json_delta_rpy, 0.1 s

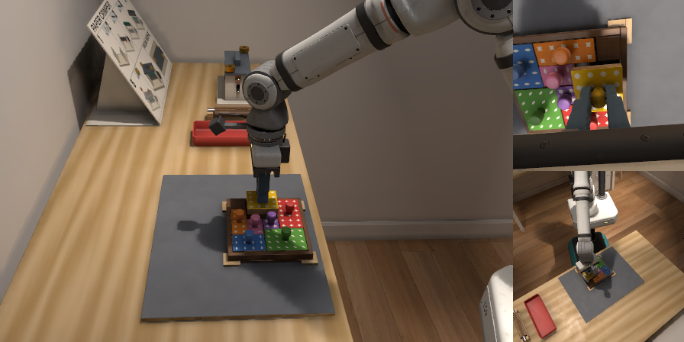R 598 -124 70, 0 1 -100, 33 -95 -1, 16. Camera 428 635 639, 20 -81 -55, -96 -26 4

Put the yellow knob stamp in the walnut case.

{"arm": {"position": {"x": 0.1, "y": 0.1, "z": -2.4}, "grip": 0.00}}
